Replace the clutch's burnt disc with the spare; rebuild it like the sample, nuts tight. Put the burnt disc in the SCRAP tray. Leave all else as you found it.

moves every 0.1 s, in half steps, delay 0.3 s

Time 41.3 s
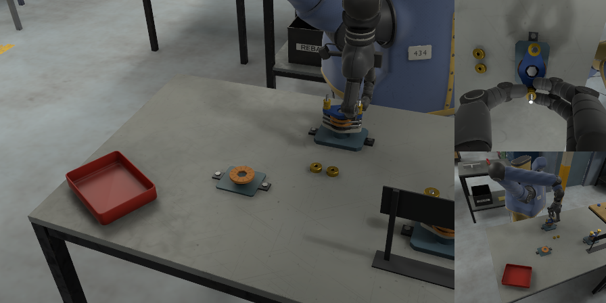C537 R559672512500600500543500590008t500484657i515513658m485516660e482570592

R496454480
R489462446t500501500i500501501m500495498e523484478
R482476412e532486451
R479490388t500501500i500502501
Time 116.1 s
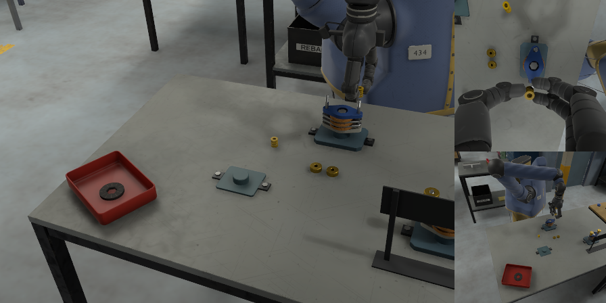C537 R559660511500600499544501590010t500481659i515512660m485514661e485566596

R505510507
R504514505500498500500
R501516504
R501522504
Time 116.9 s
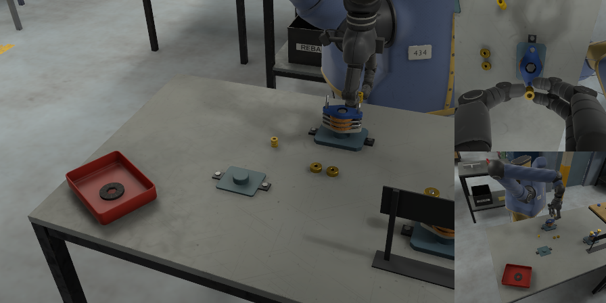C537 R559665512500600500543500590010t500481659i515513660m485514661e483568595

R501512504
hold
hold
hold
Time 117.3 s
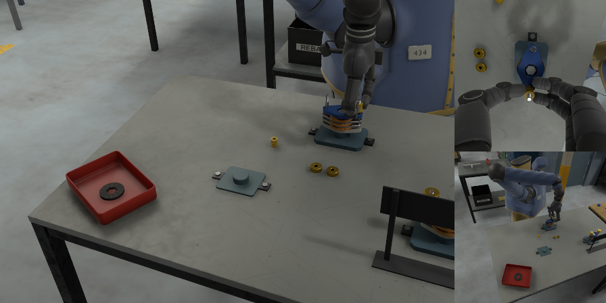C537 R559672512500600500543500590010t500481659i515513660m485514661e481571591

Rm500499500
R501496502t500499500m500499500
R501494502t500498500i500502500m500502500
R501490502t500497500i500503500m500503500
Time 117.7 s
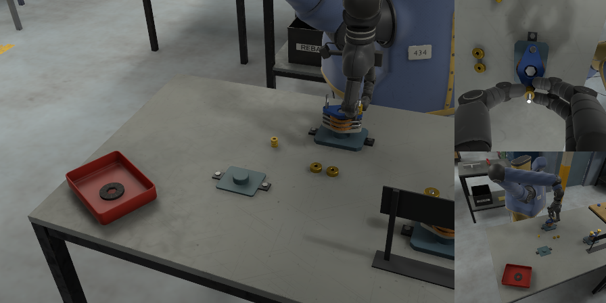C537 R559672512500600500543500590010t500481659i515513660m485514661e481572591

R501472502t500496500i500505500m500505500
R494452502t500494500i500509500m500508500
R468446502t500497500m500506499e508480548
R435454504e508480568
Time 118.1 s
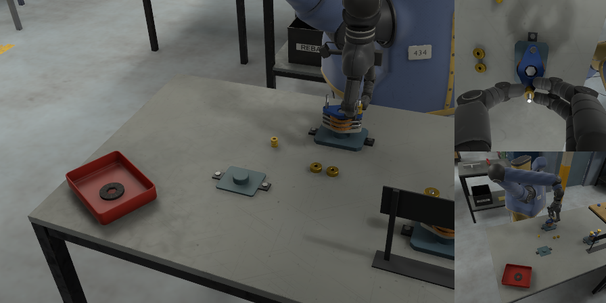C537 R559671512500600500543500590014t500479659i515514660m485516661e481571592

R403472504t500501500e491498568
R386490505e494496571
R376500502e496496566
R377500504
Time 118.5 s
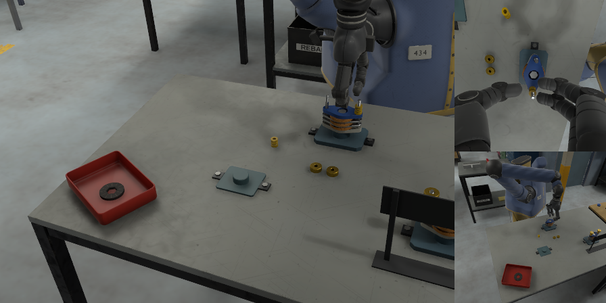C537 R549661512501600500543500590026t500474659i515523660m485523660e482568605

R381510504e488508541
R391530502e503496535
R430566502e489510511
R473596502
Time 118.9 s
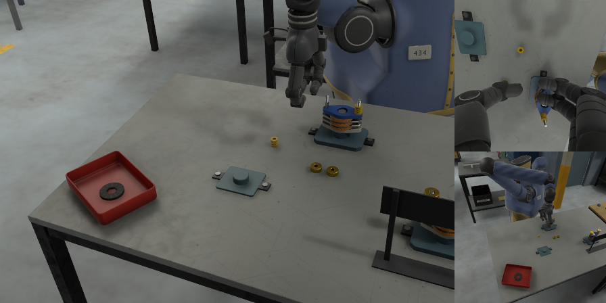C537 R527661513502600500543499590025t500475659i515523660m485523660e480568615

R494600502
R500580504
R504542505
hold
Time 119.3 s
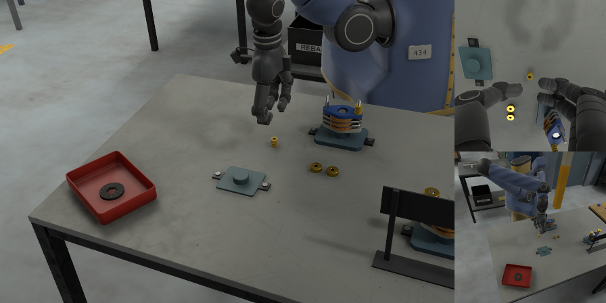C537 R510677513501600500543499590025t500475659i515523660m485523660e474574616

hold
hold
R500516500
R500532500
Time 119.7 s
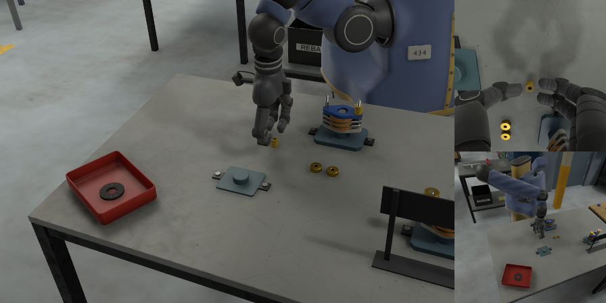C537 R510685513500600500543500590025t500475659i515523660m485523660e472577615

R500534500
R501524502
R503512503
hold
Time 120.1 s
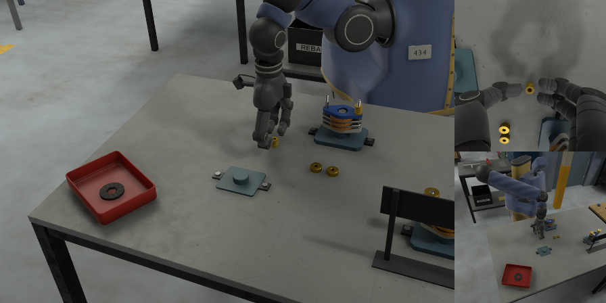C537 R510689513500600500543500590025t500475659i515523660m485523660e470579613

hold
R501498502
hold
hold
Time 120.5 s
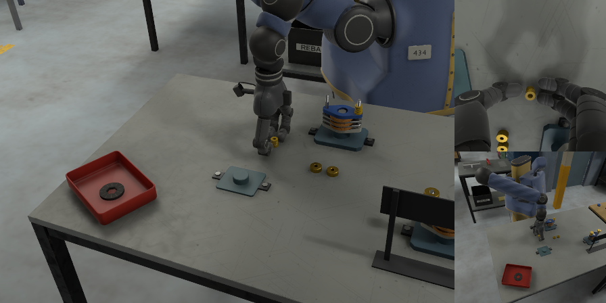C537 R510692513500600500543500590025t500476658i515523660m485523660e469580612

Rt500505500i500495500m500495500
hold
Ri500495500m500495500
Rt500503500i500495500m500495500
hold
Rt500503500
Rt500504497i500496498m500496498
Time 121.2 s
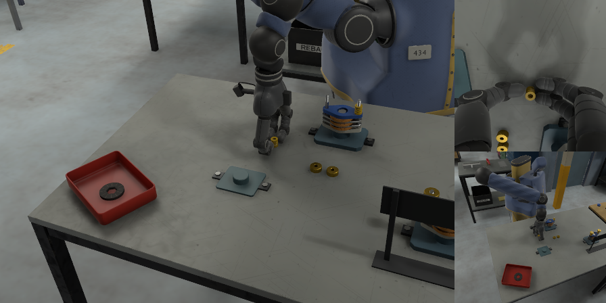C537 R510692513500600500543500590015t500480658i515518660m485518660e469580612

Rt500509495i500493496m500492496
R501486502t500509494i500492496m500490495
R501468502t500505497i500497498m500493496
R501438502t500503499i500501502m500494498
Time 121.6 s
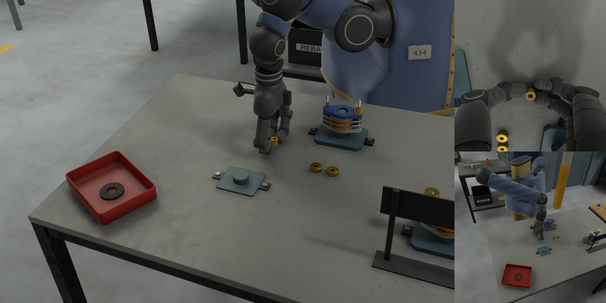C537 R510692513500600500543500590009t500483657i515513659m485516660e469580612

R501410502t500500501i500504503m500496499
R503386501t500499501i500504503
R507376502m500497499
R536394509
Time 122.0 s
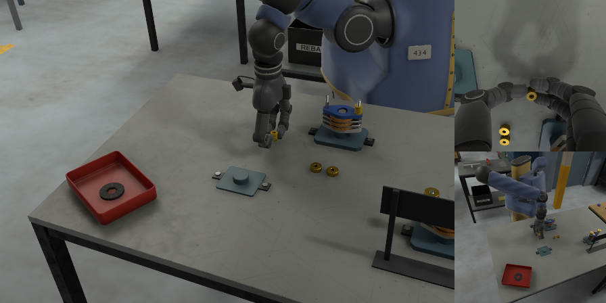C537 R510686513500600500543500590006t500484657i515509657m485516660e471578615

R578434518
R609466526i500501500e527476498
R619488528
R605500527m500498499
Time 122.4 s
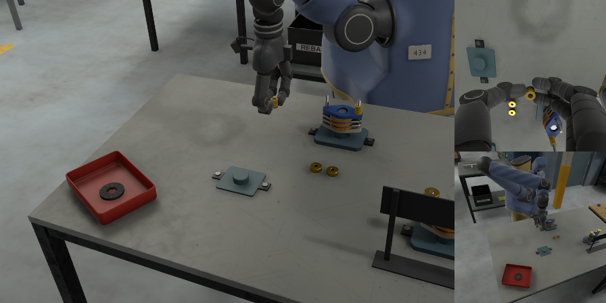C537 R515661514500600499543501590009t500482658i515512659m485515660e483565621

R577512521
R549512515t500500499
R523508508t500499500i500501500
Rt500501500
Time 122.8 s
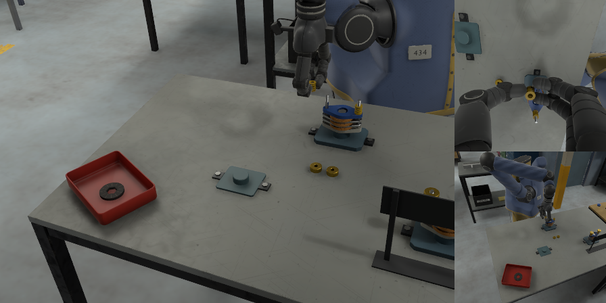C537 R538659519499600500543501590009t500482658i515513659m485515660e487562619

Ri500499500
Rt500502499i500499500
R503500501t500502499m500498499
R505506502m500497499
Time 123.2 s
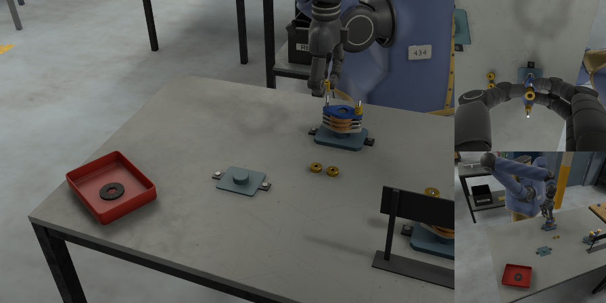C537 R542661520500600500543500590010t500481659i515514659m485515660e486562618

R507510502
R505514502
R503518501
R501524502t500501500m500498499
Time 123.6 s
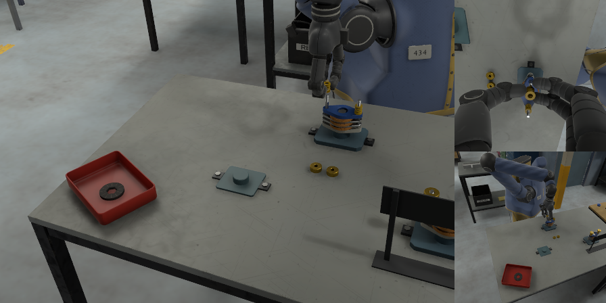C537 R542662520500600500543500590009t500482658i515513659m485515660e485563617

R501528502
R501528504
R501524504
R503516503t500501500i500501501
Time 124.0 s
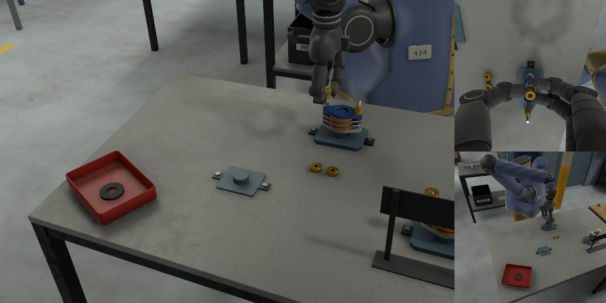C537 R542666520500600500543500590009t500482658i515513659m485515660e484565615

R503508501
Rm500499499
hold
hold
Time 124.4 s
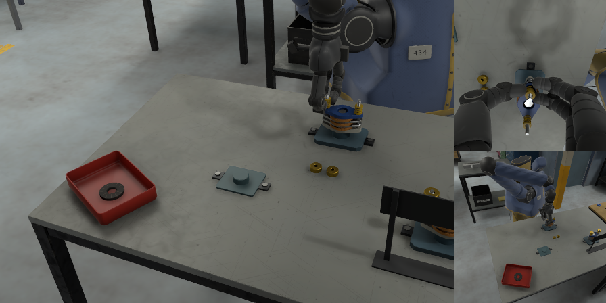C537 R542672520500600500543500590010t500482659i515513660m485515660e482567613

R501496504t500501500m500499500
Rt500499500
R501494502t500498500i500502500m500501500
R501490502t500497500i500503500m500503500
R503470501t500496500i500505500m500504500
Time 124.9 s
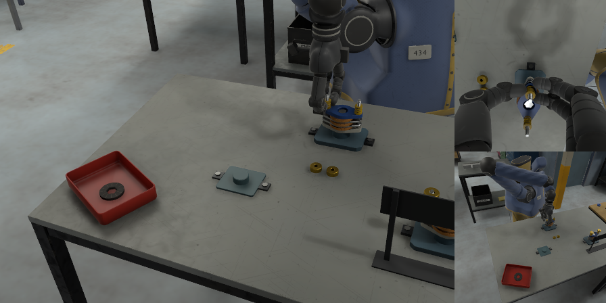C537 R542672520500600500543500590010t500482659i515514660m485515661e481567613

R502450493t500493500i500509500m500508500
R502446462t500493500i500510500m500509500e505498470
R502454428e511498435
R499476395
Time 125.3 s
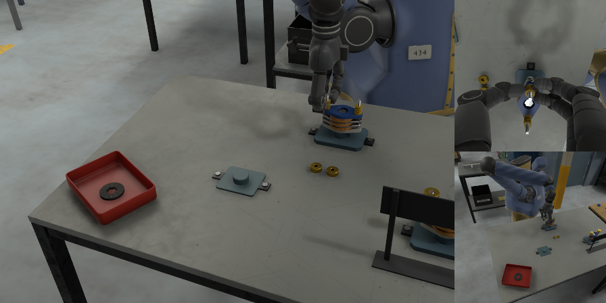C537 R542668519500600500543500590018t500478659i515517660m485519661e484565615

R501490379
R503506376
R500522386
R498562425
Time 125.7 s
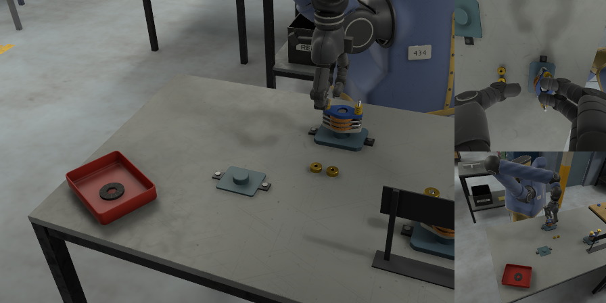C537 R542661502500600501543499590032t500472659i515526660m485527661e490562598

R500598468e467548438
R502602495e436572448
R501580502e438570458
R501546504e463544476
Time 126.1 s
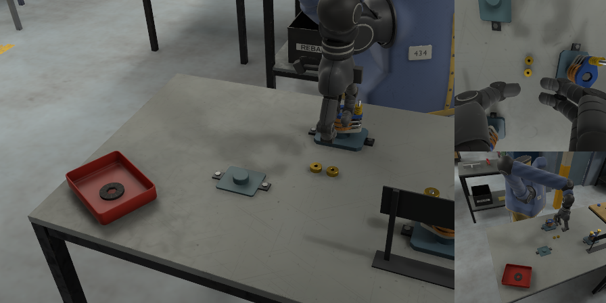C537 R542670482500600501543499590032t500472659i515526660m485527661e493565580

hold
hold
hold
R500516500
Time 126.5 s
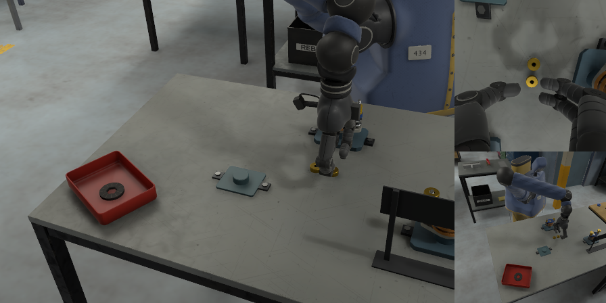C537 R542685481500600500543500590032t500472659i515526660m485527661e486573575

R498534501
R498536501
R501524502
R501512504
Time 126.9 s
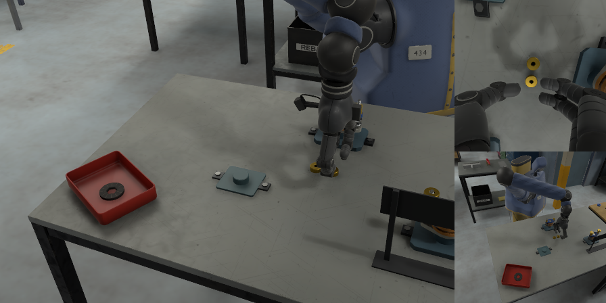C537 R542686481500600500543500590032t500472659i515526660m485527661e485574574

hold
hold
hold
Rt500507500i500496500m500495500
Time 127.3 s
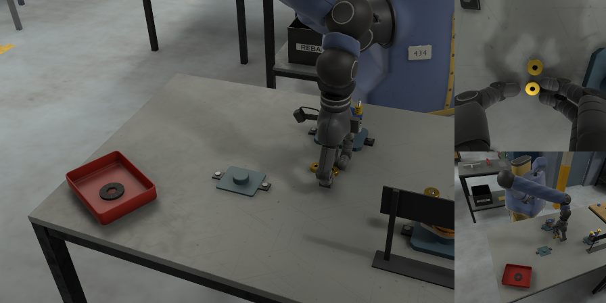C537 R542692481500600500543500590032t500472659i515526660m485527661e484576572

Ri500489500m500488500
Rm500493500
Rt500503499i500495499m500494499
Rt500498499i500500499m500499499
Rt500500498i500499498m500498498
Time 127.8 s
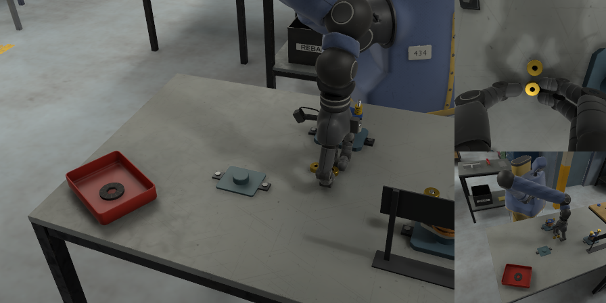C537 R542692481500600500543500590020t500477659i515520661m485520661e484576572

Ri500499499m500499499
R501490502i500498500m500498500
R501478502t500501500
R503456503t500502500
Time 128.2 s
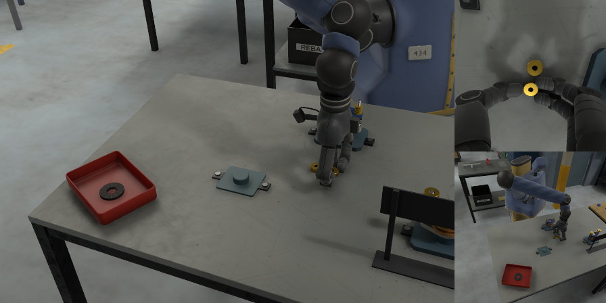C537 R542692481500600500543500590018t500477658i515518660m485517660e484576572

R503434503i500498500m500498499
R501406502
R503388503m500497499
R511386517t500503499i500497499
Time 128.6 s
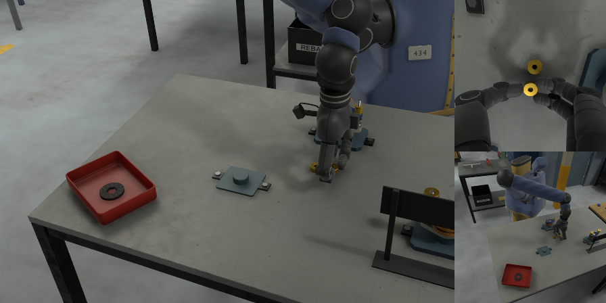C537 R542688481500600500543500590017t500477658i515518660m485516660e485575574

R522398534
R542436563t500504499m500497499
R559472589
R563494600m500496498e474510538
